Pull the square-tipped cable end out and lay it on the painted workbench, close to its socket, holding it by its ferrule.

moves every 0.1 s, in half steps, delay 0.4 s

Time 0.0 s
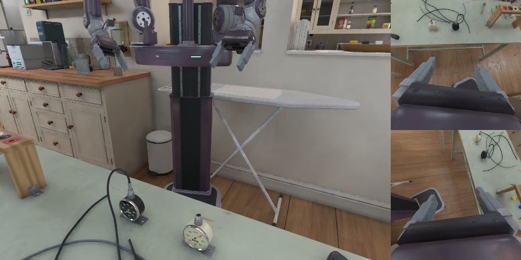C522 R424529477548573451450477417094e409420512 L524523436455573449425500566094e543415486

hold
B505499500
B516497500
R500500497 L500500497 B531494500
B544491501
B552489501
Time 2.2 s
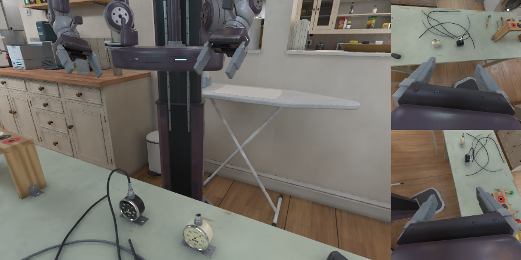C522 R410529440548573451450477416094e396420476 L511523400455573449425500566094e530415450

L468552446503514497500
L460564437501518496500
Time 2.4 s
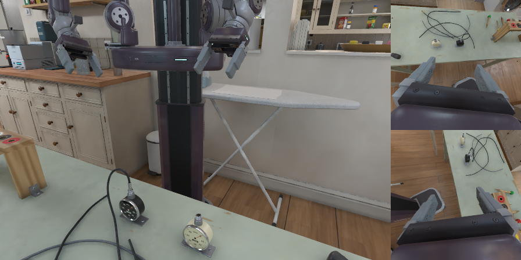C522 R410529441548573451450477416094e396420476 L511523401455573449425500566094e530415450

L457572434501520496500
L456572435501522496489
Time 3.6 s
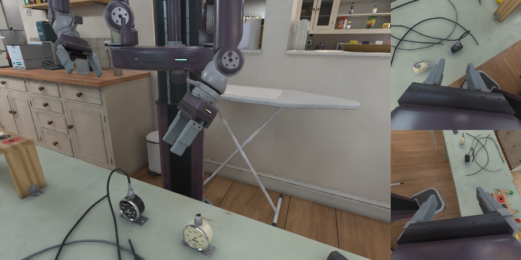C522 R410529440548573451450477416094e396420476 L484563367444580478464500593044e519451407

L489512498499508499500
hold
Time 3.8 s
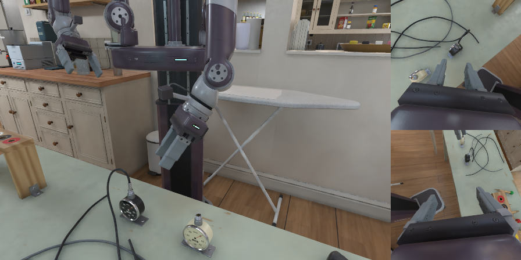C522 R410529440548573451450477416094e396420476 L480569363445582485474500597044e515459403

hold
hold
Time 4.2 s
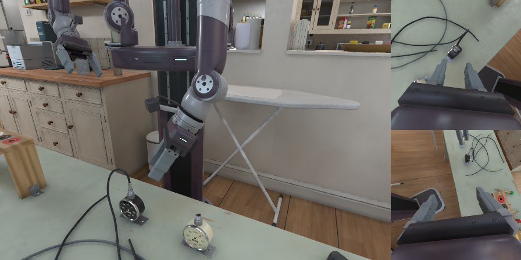C522 R410529440548573451450477416094e396420476 L476574362445583491484500599044e511465400

hold
L502496504
hold
L501498501
hold
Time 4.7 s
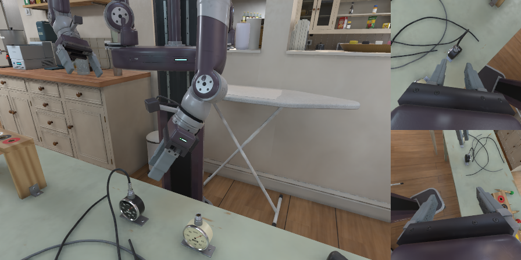C522 R410529440548573451450477416094e396420476 L476574362445583491483500599044e511465400

L499500501
L490504499
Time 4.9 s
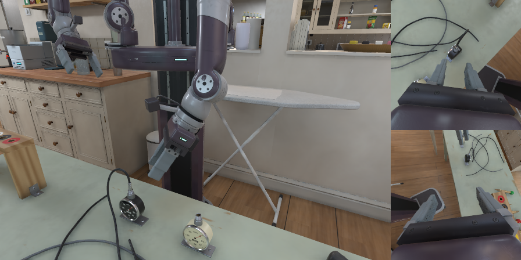C522 R410529440548573451450477416094e396420476 L476573362445583491483500599044e511465400

L480512495500502500497
L471518493
L467520492500502500488
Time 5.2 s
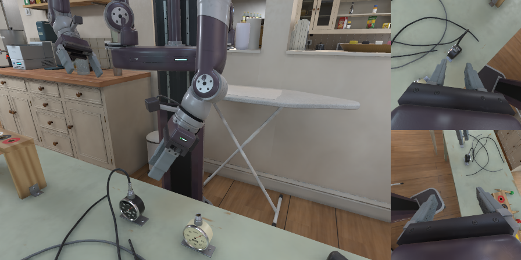C522 R410529440548573451450477416094e396420476 L476573362445583491483500599044e511465400

L463520490
L464522492499502501493
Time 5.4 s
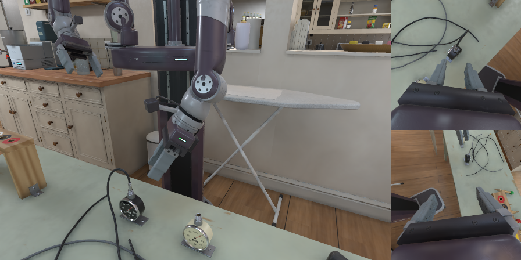C522 R410529440548573451450477416094e396420476 L475574362445583491483500599044e511466400

L469520496499502501500
L477514498
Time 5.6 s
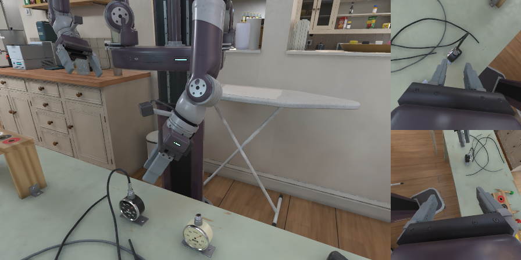C522 R410529440548573451450477416094e396420476 L472576361445583492484500599041e509468399

L486508498
L493504499
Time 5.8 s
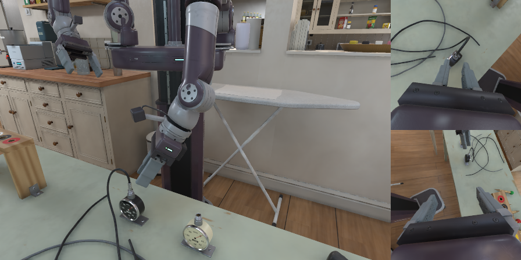C522 R410529440548573451450477416094e396420476 L468579360445583492485499599031e506472399

L497502500
L500500500500500500497
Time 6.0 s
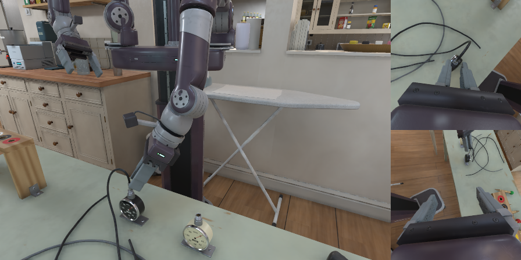C522 R410529440548573451450477416094e396420476 L464581359445583493486499599024e504475399

L501498501500502500497
L501498501500500500477
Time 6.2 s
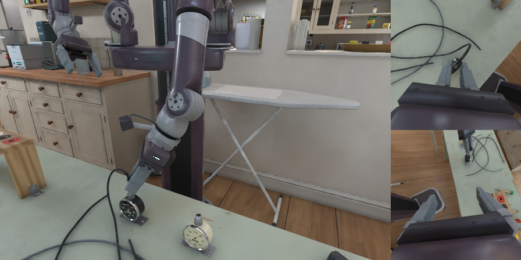C522 R410529440548573451450477416094e396420476 L462582359445583493486500599024e503476399

hold
hold
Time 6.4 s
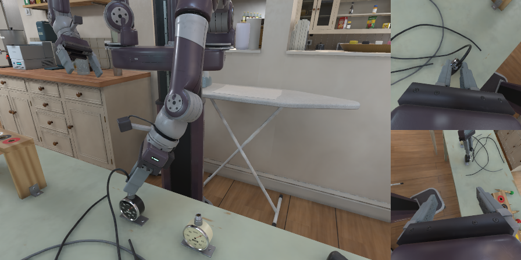C522 R410529440548573451450477416094e396420476 L461583359445583493486500599024e502477399

hold
hold
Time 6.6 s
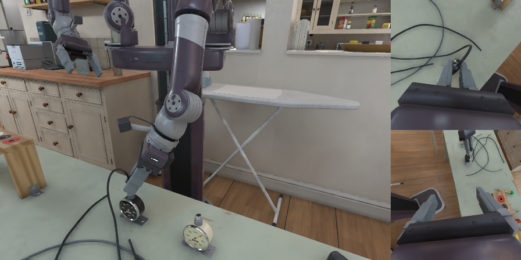C522 R410529440548573451450477416094e396420476 L461583359445583493487499599021e502477399

hold
L501494501
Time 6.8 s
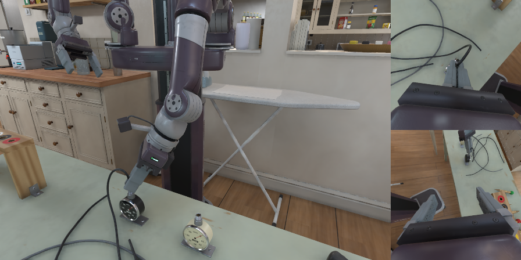C522 R410529440548573451450477416094e396420476 L461583359445583493486499599007e502477399

L501490501
L501484501
L501478501
L501474501
L501474501
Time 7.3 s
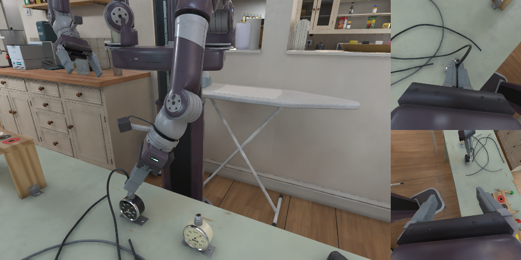C522 R410529440548573451450477416094e396420476 L461583359445583493486499599007e502477399

L501478501
L501482501
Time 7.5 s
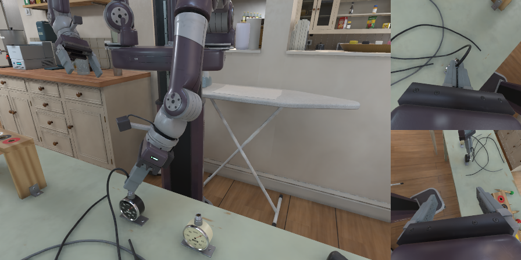C522 R410529440548573451450477416094e396420476 L461582359445583493486499599007e502476399

hold
hold
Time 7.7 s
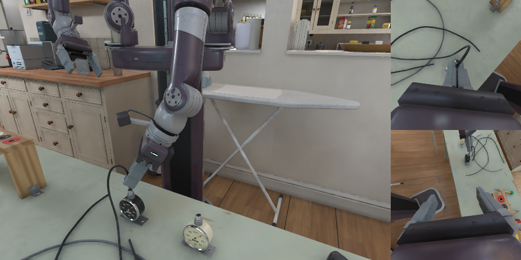C522 R410529441548573451450477416094e396420476 L461579358445583493486500599007e502473399

hold
hold
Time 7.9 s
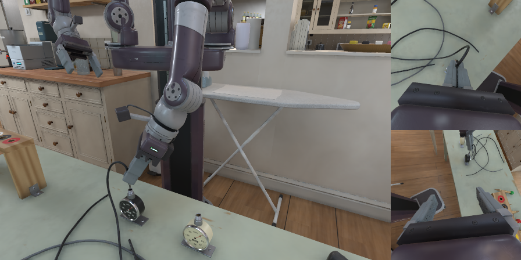C522 R410529440548573451450477416094e396420476 L461577358445583492486500599007e502471399

hold
L505498518496504502500
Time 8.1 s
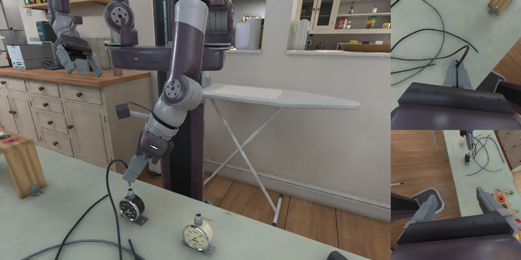C522 R410529440548573451450477416094e396420476 L461576359445583493486500599007e502470399

L510500534489508503500
L512504538482514505500
L510508534478520507500
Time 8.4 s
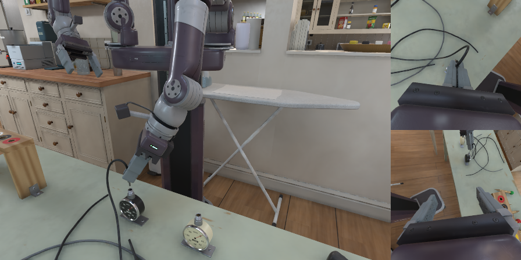C522 R410529440548573451450477416094e396420476 L461576359445583493486499599007e502470399

L508514529475522507500
L508518527475522507500
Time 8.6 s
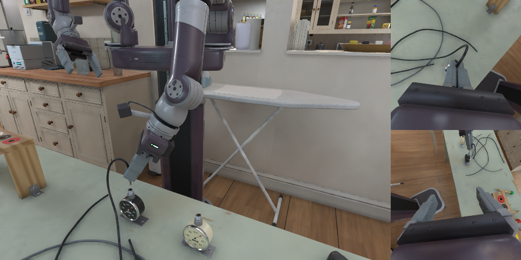C522 R410529440548573451450477416094e396420476 L462576361444582492488502599007e503470400

L508522524473522508500
L508524521472522507500
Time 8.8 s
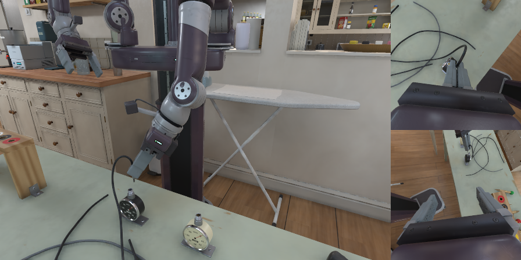C522 R410529441548573451450477416094e396420476 L463577365442581489494509599007e504469401

L507528520472522507500
L505532518472522507500
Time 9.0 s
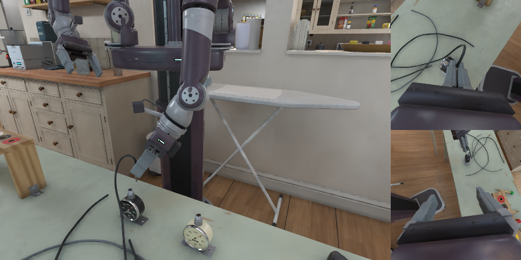C522 R410529440548573451450477416094e396420476 L464578367439578486502519598007e505470402

L505534515473522508500
L506536511473522508500
